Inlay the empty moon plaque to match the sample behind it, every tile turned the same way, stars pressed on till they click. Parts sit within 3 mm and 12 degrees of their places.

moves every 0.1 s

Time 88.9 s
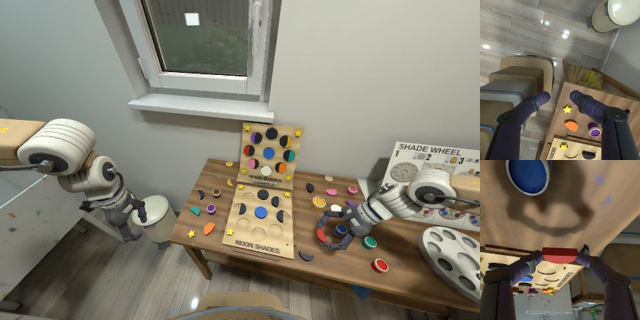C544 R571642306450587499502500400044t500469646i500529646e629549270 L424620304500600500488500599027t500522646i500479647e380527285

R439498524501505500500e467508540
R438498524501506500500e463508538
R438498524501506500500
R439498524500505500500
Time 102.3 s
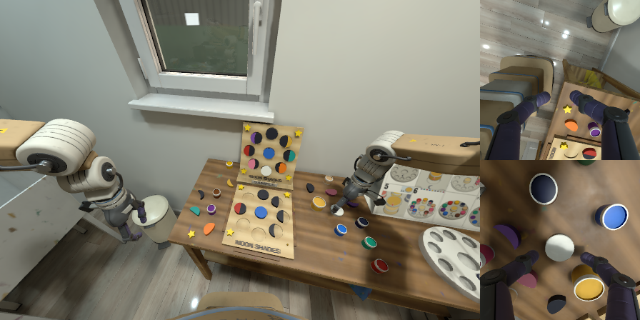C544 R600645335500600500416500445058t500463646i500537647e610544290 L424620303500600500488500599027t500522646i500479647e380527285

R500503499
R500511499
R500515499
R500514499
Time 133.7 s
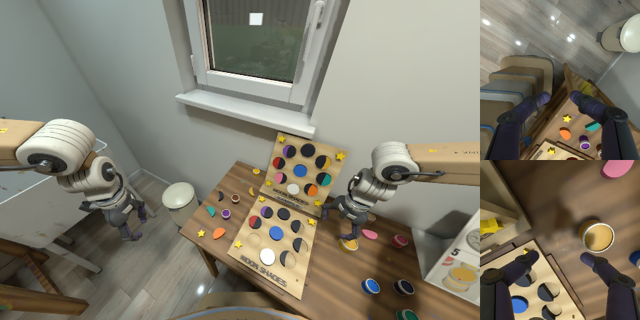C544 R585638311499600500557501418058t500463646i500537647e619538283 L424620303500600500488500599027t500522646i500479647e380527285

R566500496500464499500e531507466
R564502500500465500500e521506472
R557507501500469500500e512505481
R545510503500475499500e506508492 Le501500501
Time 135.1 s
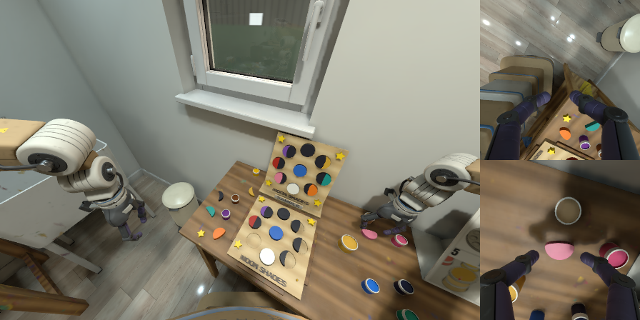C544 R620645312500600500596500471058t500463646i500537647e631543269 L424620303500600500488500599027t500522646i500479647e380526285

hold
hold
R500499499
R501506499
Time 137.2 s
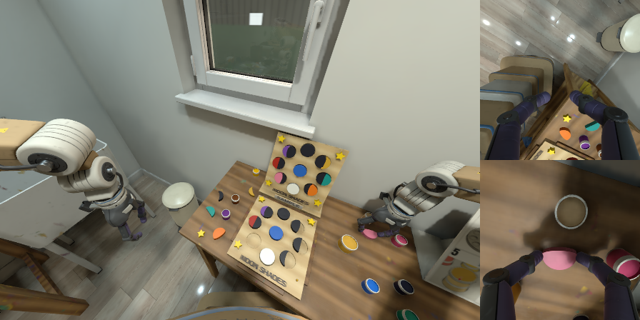C544 R620651312500600500596500471045t500468646i500530646e629546270 L424620303500600500488500599027t500522646i500479647e380526285

R492478498500503500500
R483472499500508500500
R466473498500516500500
R451478496499523500500
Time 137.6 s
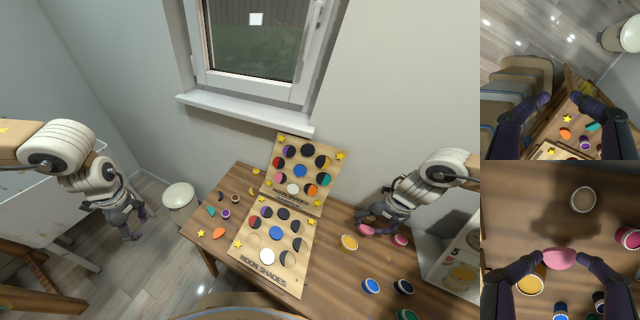C544 R612641312500600501591500458045t500468646i500530646e630542269 L424620304500600500488500599027t500522646i500479647e380526285

R443488496499526500500
R437495495499528500500
R437498495499529500500e471503534
R437499495500530500500e466502535
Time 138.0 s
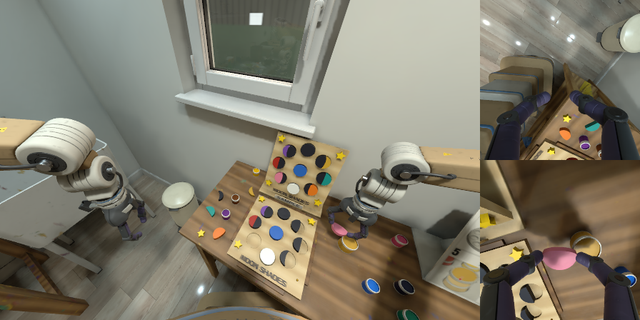C544 R583638310501600500562500422045t500468646i500530646e622542280 L424619303500600500488500599027t500522646i500479647e380526285

R438499495500530500500e462506533
R438498495500530501500e458508531
R437498495500530501500e452503530
R439499495500529501500e448499527
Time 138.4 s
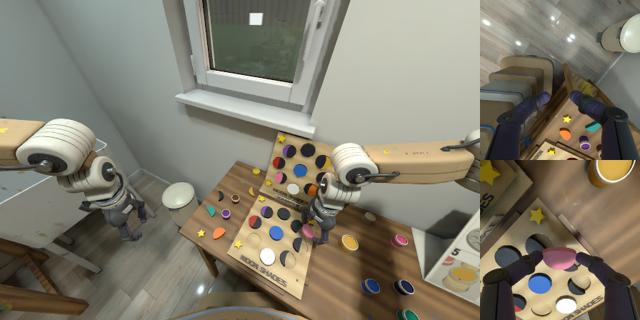C544 R555638308500600500522500402045t500468646i500530646e603545294 L424620303500600500488500599027t500522646i500479647e381526285

R438498496500529501500e446500522
R439499495500529500500e443501517
R440500495500529500500e441503512
R441501495500529501500e441499507
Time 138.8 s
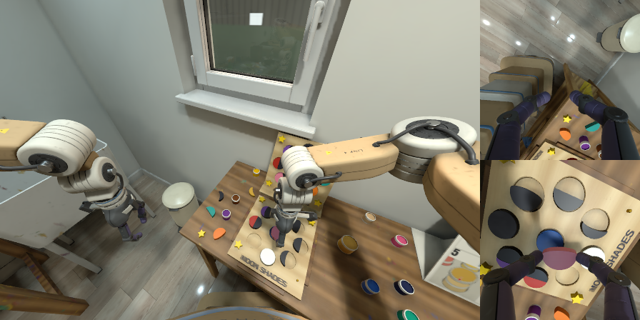C544 R528639307500600499478500402045t500468646i500530646e578545302 L425620303500600500488500599027t500522646i500479647e381526285

R446503495500526501500e446502502
R457506497500521500500e458509497
R472508497500514501500e471511497
R487507498501507501500
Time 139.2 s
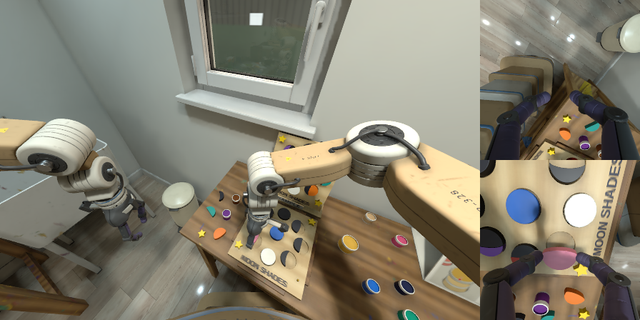C544 R512641306500600499454499411045t500468646i500530646e559547302 L425620303500600500488500599027t500522646i500479647e381526285

R496504498
R500500499
hold
hold
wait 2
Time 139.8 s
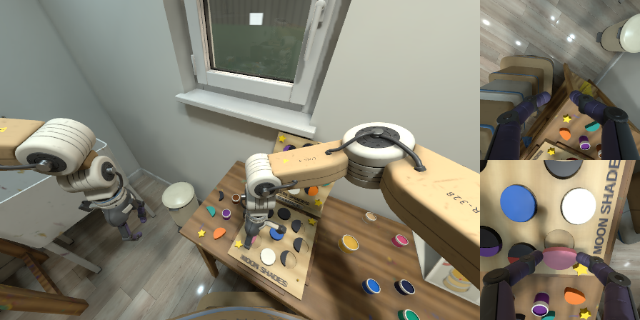C544 R511642306500600500452500412045t500468646i500530646e558548302 L425619303500600500488500599027t500522646i500479647e381526285

R503499499
R504499499
hold
hold
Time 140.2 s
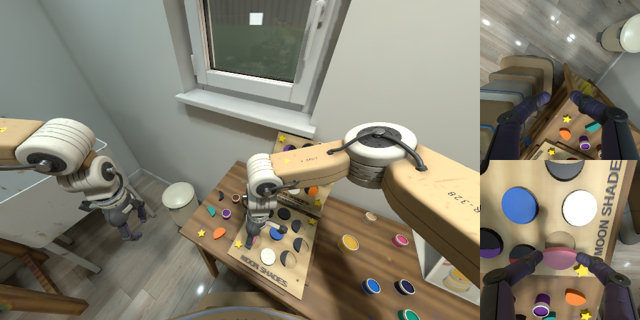C544 R512642306500600500452500412045t500468646i500530646e559548302 L425619303500600500488500599027t500522646i500479647e381526285

R501500498
R501505498500501500500
R500509498500502500500
R500509498500502500500
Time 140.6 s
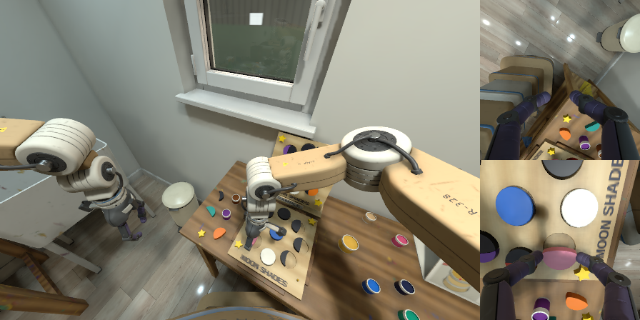C544 R511646305500600499450500413045t500468646i500530646e558550302 L425619303500600500488500599027t500522646i500479647e381526285

R501508499
R501506499
R500504499t500507499i500490498
Rt500502500i500497500
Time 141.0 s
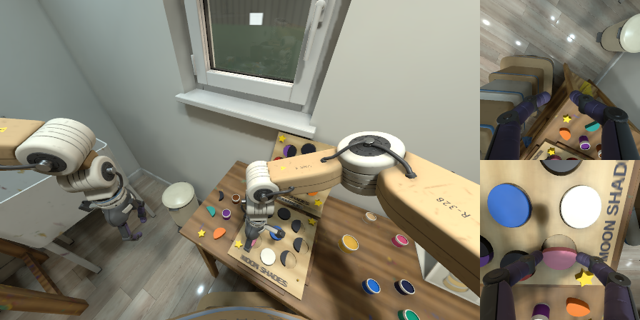C544 R511648305500600499450500414045t500468646i500530646e557552301 L425619303500600500488500599027t500522646i500479647e381526285

Rt500499500i500501500
Rt500497500i500503500
Ri500503500
hold
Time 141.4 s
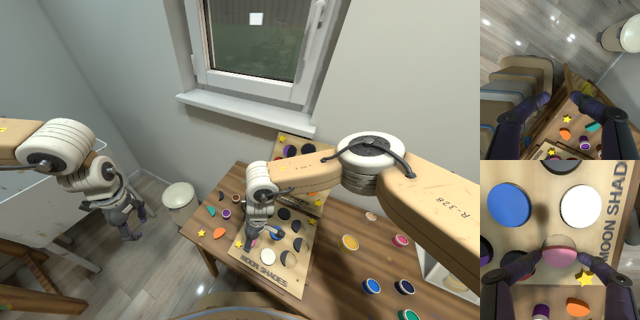C544 R511648305500600499450500414050t500466646i500532647e557552301 L425619303500600500488500599027t500522646i500479647e381526285

Ri500502500
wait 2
R501495499
R503489499
R514483498
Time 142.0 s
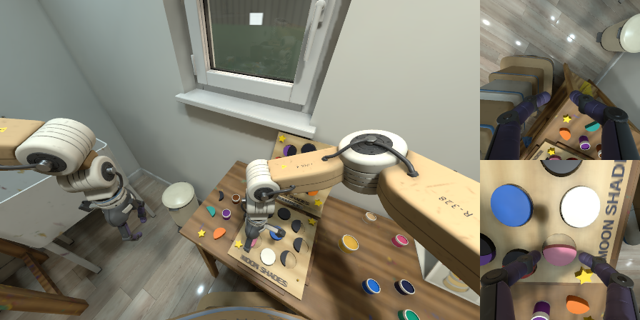C544 R512646306500600500450500414052t500465646i500534647e558551302 L425619303500600500488500599027t500522646i500479647e381526285

R527480497
R541479497
R551481496500500500500
R555482495
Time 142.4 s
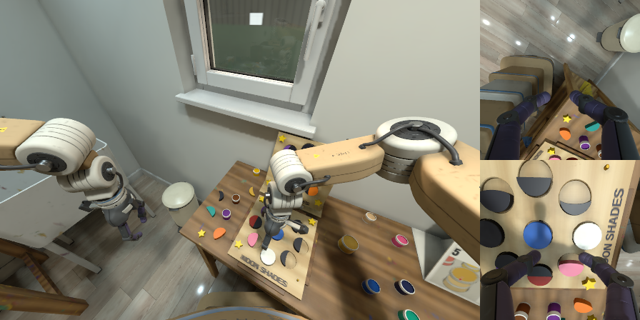C544 R527638305500600500450500414052t500465646i500534647e575545303 L425619303500600500488500599027t500522646i500479647e381526285

R556482495
R555481495e550476487 Le501499501
R554480496e545470483
R554478496
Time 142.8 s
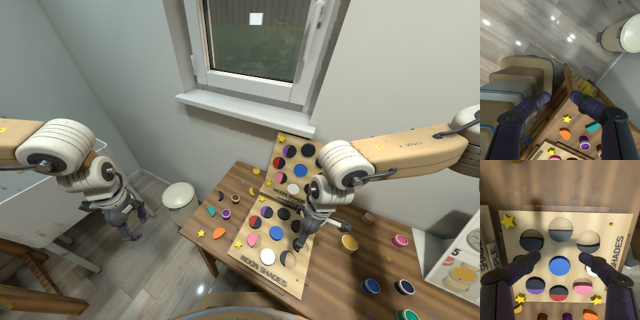C544 R551631303499600501450500414052t500465646i500534647e597536297 L424620303500600500488500599027t500522646i500479647e381526285

R552478495
R546479495
R537482496
R526487498
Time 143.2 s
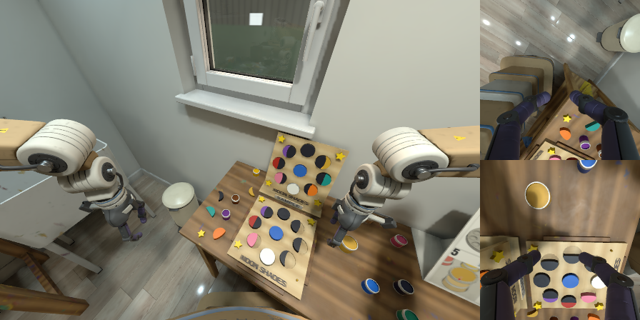C544 R571622301499600500450500414052t500465646i500534647e616530285 L424620303500600500488500599027t500522646i500479647e380526285

R515491499
R506495499
R502498499
hold
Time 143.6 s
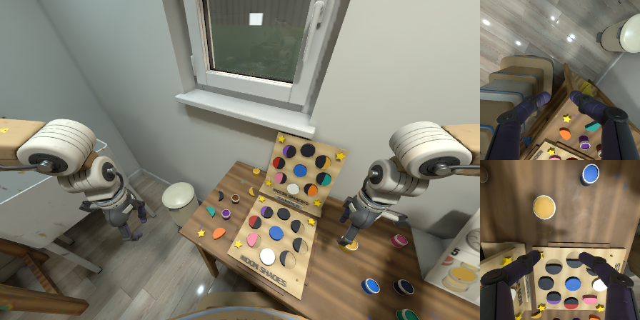C544 R575620301500600500450500414052t500465646i500534647e619529282 L424620303500600500488500599027t500522646i500479647e381526285

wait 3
R499499499
hold
R499498499
hold
hold
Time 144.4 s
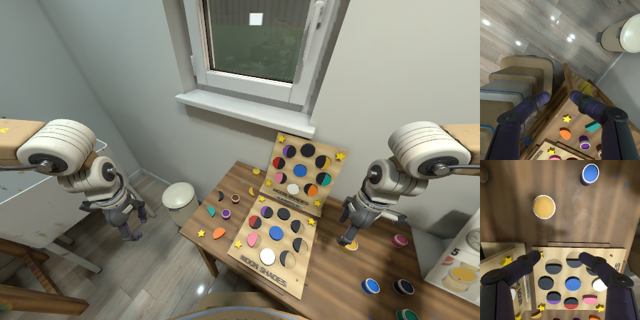C544 R575620301500600500450500414052t500465646i500534647e619529282 L424620303500600500488500599027t500522646i500479647e381526285

R500499499
B500496496
B498485481
B494471463
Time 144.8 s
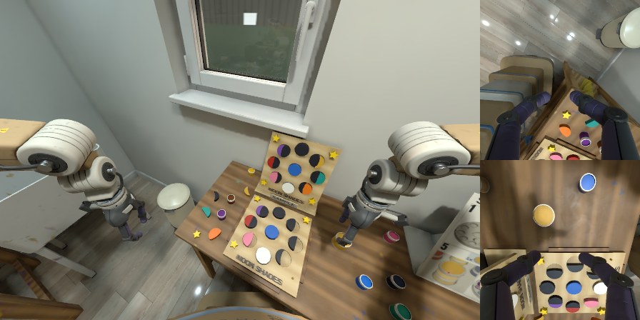C544 R576620301501600500450500414052t500465646i500534647e619529283 L425620303501600500488500599027t500522646i500479647e381526283

B492462452
B492459448
B493463452
B495474466
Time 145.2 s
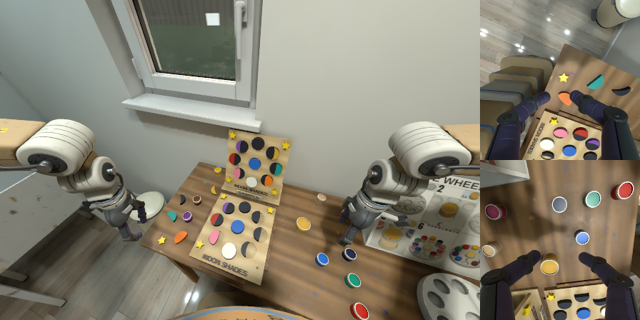C544 R574620301499600500450500414052t500465646i500534647e617529282 L424619303499600500489500599027t500522646i500479647e379526285

B498487483
B500488485
B500477471
B500465456
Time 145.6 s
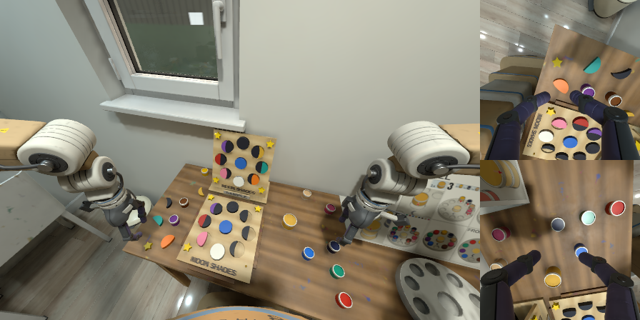C544 R576619301501600500450500414052t500465646i500534647e622529282 L425621304501600500488500599027t500522646i500479647e384526285

B500459449
B500461450
B500468459
B500482477
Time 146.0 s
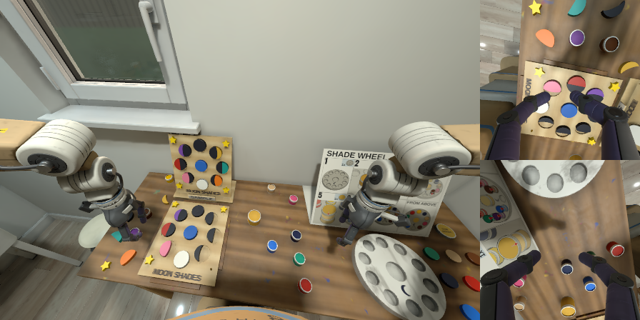C544 R573620301499600500450500414052t500465646i500534647e615529283 L423619303499600500489500599027t500522646i500479647e377526284

hold
hold
hold
hold
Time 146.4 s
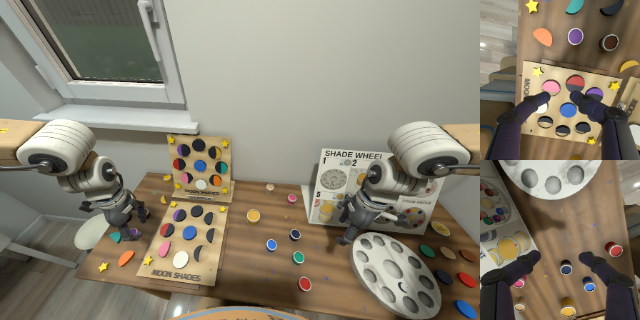C544 R575620301500600500450500414052t500465646i500534647e620529282 L425620304500600500488500599027t500522646i500479647e381526285

hold
hold
hold
L498500499
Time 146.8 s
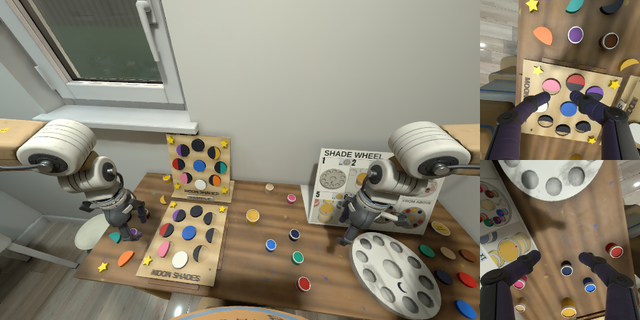C544 R574620301500600500450500414052t500465646i500534647e619529282 L424620303500600500488500599027t500522646i500479647e380526285

L495502502500499500500t500512500i500488500
L490506505500497500500t500515500i500485500
L480514511500494500500i500487499
L470521517501491500500
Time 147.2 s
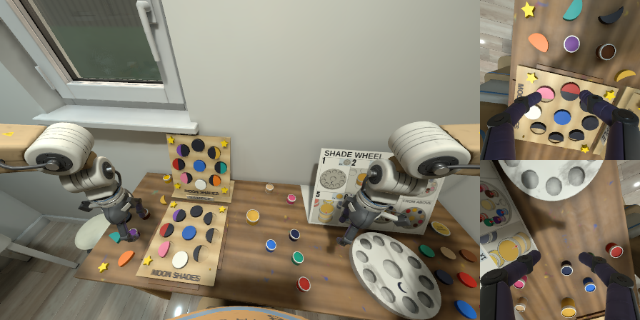C544 R574620301500600500450500414052t500465646i500534647e619529282 L418625308500600499482501598054t500536646i500465647e378529284

L461525522501489500500
L455526526501488500500i500499500
L452526528501487500500
L451524529501486501500
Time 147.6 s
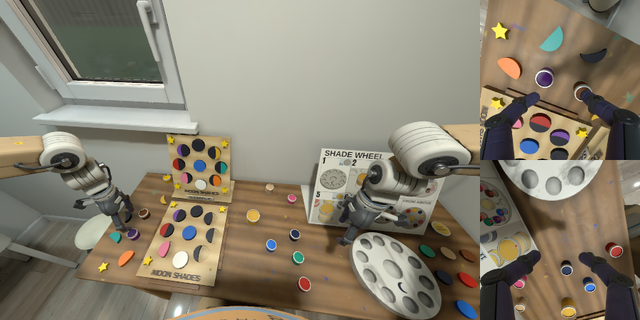C544 R575620301500600500450500414052t500465646i500534647e619529282 L399637320501600499464501593056t500537646i500464647e375537281

L454520526501487501500
L461516522501489501500
L475512515501493501500
L486508508501496500500
